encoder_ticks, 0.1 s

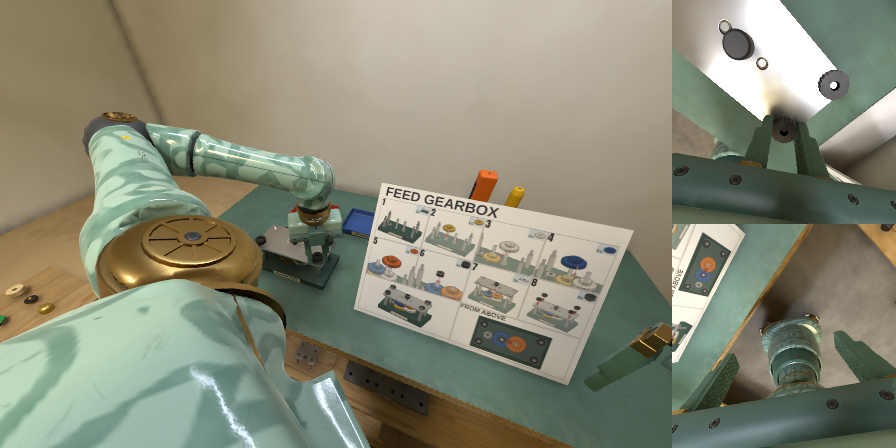R joints 123 18 -96 107 -101 102 -126, 411 -26 249, 0 0 -100, 0 -100 0, 110. L joints 79 108 -85 132 111 -89 -58, 283 457 96, 0 0 -100, 94 -33 0, 25. Torso joints 277. Base. Head 62 39. Camera 131 76 524, 37 69 -63, 88 -47 0
3449,2256,951,3262,904,3214,618,110,2947,3276,1084,3549,3309,1036,1388,25,277,0,0,2048,2753,2489

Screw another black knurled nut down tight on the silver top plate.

3450,2256,952,3263,905,3215,619,110,2976,3279,1064,3552,3312,1020,1056,0,276,0,0,2048,2753,2489
